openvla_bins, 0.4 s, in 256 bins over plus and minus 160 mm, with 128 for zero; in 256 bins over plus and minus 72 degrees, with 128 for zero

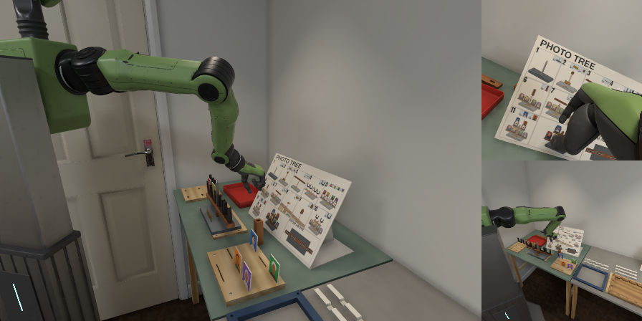R 55 110 1000, 11 88 46, 95 -23 21, 14, tips 15 27 124, 15 67 126, 7 44 74, -10 40 66. Base. Camera 558, -3 -96 -28

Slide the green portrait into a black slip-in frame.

128 128 127 128 128 128 36 128 128 128 128 128 128 128 128 128 128 128 128 128 128 115
